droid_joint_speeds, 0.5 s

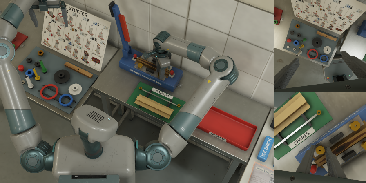R joints 122 43 -125 104 -70 74 125, 597 -280 904, 0 0 -100, 96 27 0, 33. L joints 135 20 -125 55 -47 102 -153, 681 231 1193, 0 0 -100, 0 -100 0, 128. Torso joints 570. Base. Camera -488 -181 2447, 53 1 -85, 0 -100 -2

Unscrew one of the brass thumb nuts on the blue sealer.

[-0.12, 0.06, 0.20, 0.01, -0.10, 0.12, -2.01, 0.87, 0.00, 0.00, 0.00, 0.00, 0.00, 0.00, 0.00, 0.00, 0.000, 0.000, 0.000, 0.000]
